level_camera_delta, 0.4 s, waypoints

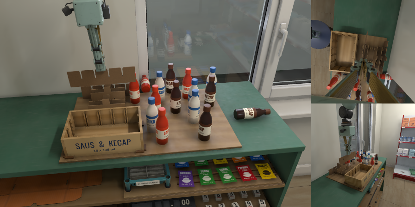R -212 398 870, 2 100 3, -10 -3 99, 2. Base. Camera 647, -1 55 84, 100 2 0

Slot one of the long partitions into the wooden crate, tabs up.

R512501377496500502498 B500500500
